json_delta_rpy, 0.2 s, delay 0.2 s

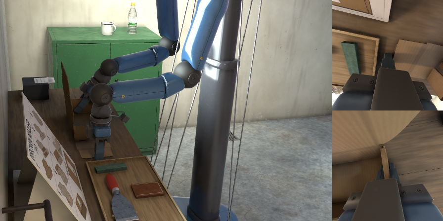R 445 -207 23, 58 -14 -80, -17 -99 4, 14. L 500 220 13, 4 1 -100, -14 -99 -1, 0. Base. Camera 944 1461 708, -45 -81 -37, -88 47 6

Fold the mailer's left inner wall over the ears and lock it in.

{"right": {"position": {"x": 0.3, "y": 0.6, "z": -0.1}, "grip": 0.05}, "left": {"position": {"x": -0.3, "y": -1.8, "z": 9.2}, "rotation": {"roll": -1.3, "pitch": -1.0, "yaw": 0.1}}}
